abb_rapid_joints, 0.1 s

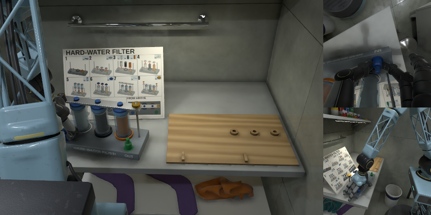R joints -14 28 12 127 -41 22 -1, 578 189 59, 19 -8 -98, 46 89 2, 18, tips 0 -21 174, 30 94 177, 0 20 177, -30 94 177. Torso joints 466. Base. Camera -258 -245 780, 81 7 -58, 6 -100 -3
MoveAbsJ [-14.4,28.4,11.6,126.5,-40.7,22.0,-0.9], vmax, fine, tool0;
g_MoveTo 17.6;
Set_thumb [0.0,-21.1,174.4];
Set_index [30.3,93.6,177.0];
Set_middle [0.0,19.8,177.3];
Set_ring [-30.3,94.0,177.0];
Set_torso [466.3];
Set_base [0.0,0.0,0.0];

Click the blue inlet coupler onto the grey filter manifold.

MoveAbsJ [-15.3,29.3,10.7,126.5,-41.5,21.2,0.0], vmax, fine, tool0;
g_MoveTo 2.7;
Set_thumb [0.0,-8.1,169.8];
Set_index [30.3,94.6,176.0];
Set_middle [0.0,-3.2,168.3];
Set_ring [-30.3,95.0,176.0];
